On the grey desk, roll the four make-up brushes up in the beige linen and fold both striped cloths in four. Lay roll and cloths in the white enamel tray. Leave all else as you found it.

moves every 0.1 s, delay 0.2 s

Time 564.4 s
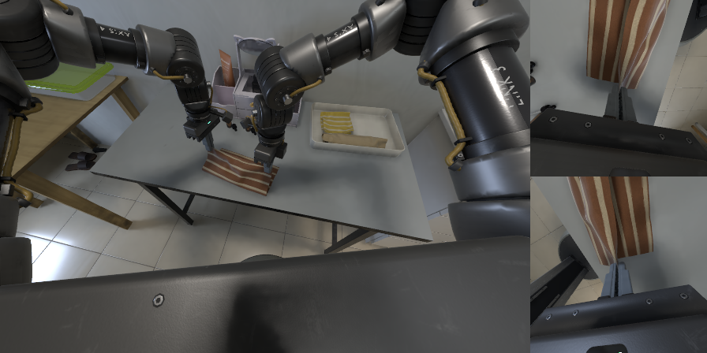C558 R497619330497600492540508591003e553519332 L446619352497600492460492409003e410521319 E495558

R504509509498500500500 L504509508498500501500
R504510508498500501500 L504511508498500501500
R504510508 L503511509
R504511507498500501500 L503510507499500501500
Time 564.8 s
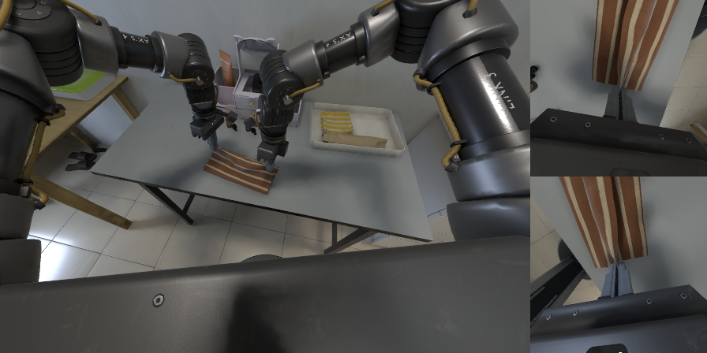C558 R499623334496599490540511591003e555522333 L448623356496599490460489409003e415525321 E495558

R503509506 L503509506498500501500
R502509505499500501500 L503509505e511514504
R502509505499500501500 L503509505e508516504
R502509505 L502509505499500501500
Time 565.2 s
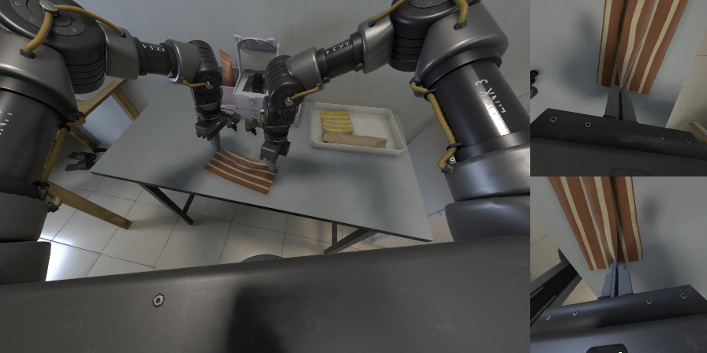C558 R500627337495599488540513591003e556526335 L450627359495599488460487409003e421529322 E495558

R502508504499500500500 L501508504
R502508504499500500500 L502508503499500501500
R502508503 L502508503499500500500
R501508503499500501500 L501508503499500500500
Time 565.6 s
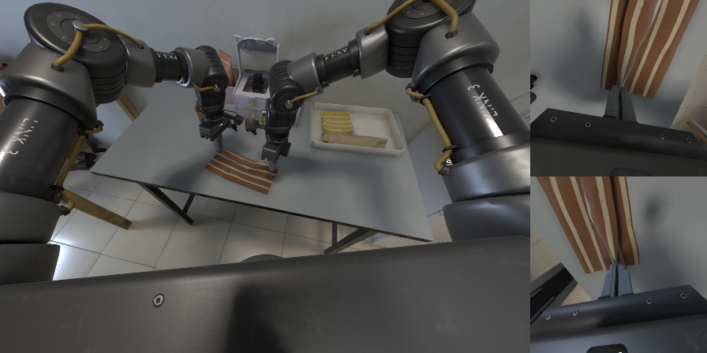C558 R501631339494599486540515591003e557529335 L451631361494599486460485410003e424534324 E495558

R500507502498500501500 L501507503499500500500
R500504501 L501504501
hold
hold
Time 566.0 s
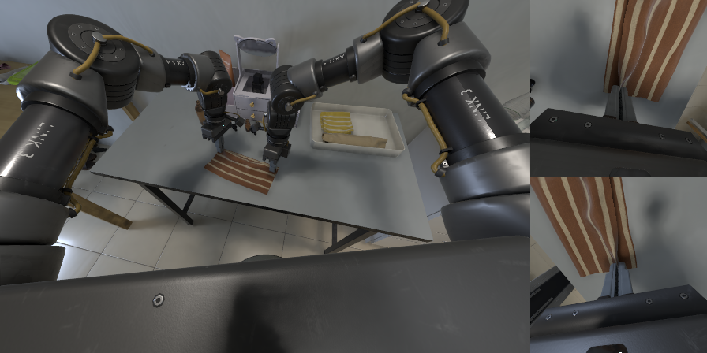C558 R502634340493599485540517590003e557532336 L451634363494599484460483410003e427538324 E495558

hold
hold
hold
R501501501 L500501501
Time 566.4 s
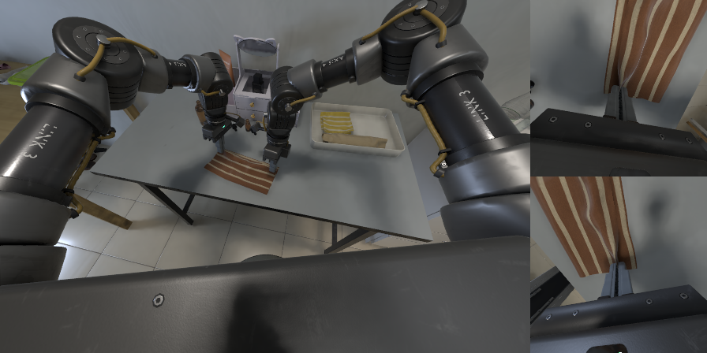C558 R502634340493598484540517590003e557532336 L451634363493599484460483410003e428538324 E495558

R502502503 L500502502
R502502504 L501503502
R502502504 L501503502
R502502504 L501502502
R502502504 L501502502
